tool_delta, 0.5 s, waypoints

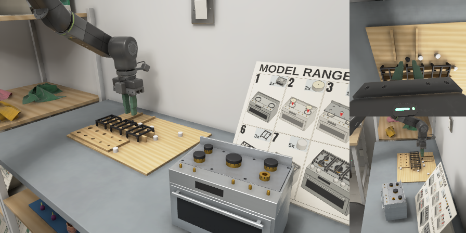R -174 333 936, 0 100 0, 78 0 -62, 23. Base. Camera 393, -1 36 93, 100 4 0

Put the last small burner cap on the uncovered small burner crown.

R485505500500500502493 B500500500
